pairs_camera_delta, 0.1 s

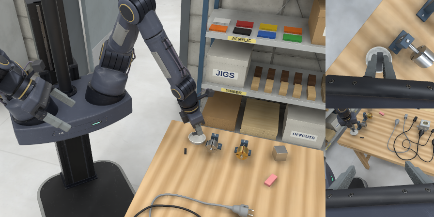R -268 16 977, 73 51 45, 11 56 -82, 110. L 138 84 1325, 30 70 64, 29 57 -77, 13. Camera 904, 0 -80 -60

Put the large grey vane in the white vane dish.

R: position x=+0 y=+0 z=+0 rotation rx=-0.1 ry=+0.0 rz=+0.0 | L: position x=+1 y=+2 z=+3 rotation rx=+0.0 ry=+0.1 rz=+0.1 grip=-5
